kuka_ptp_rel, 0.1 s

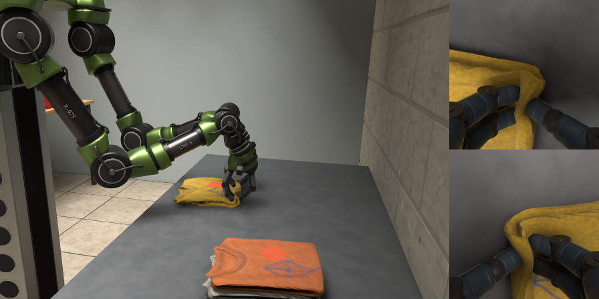R joints -20 21 92 -10 -84 -158, 588 -44 822, -16 5 -99, -99 5 16, 5, tips 0 -11 143, 12 12 145, -12 11 145. L joints -16 20 94 -8 -84 -162, 592 79 822, -16 -4 -99, 99 4 -16, 4, tips 0 10 142, 12 -11 144, -12 -11 145. Torso joints 548. Base. Camera 566 -1142 1268, -1 97 -26, 100 2 1

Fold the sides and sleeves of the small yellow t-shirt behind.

R: PTP_REL {A1 -0.05, A2 0.08, A3 0.81, A4 -0.01, A5 -0.86, A6 -0.11}
R: GRIP(0.0)
L: PTP_REL {A1 -0.04, A2 0.08, A3 0.80, A4 -0.01, A5 -0.87, A6 -0.08}
L: GRIP(0.0)
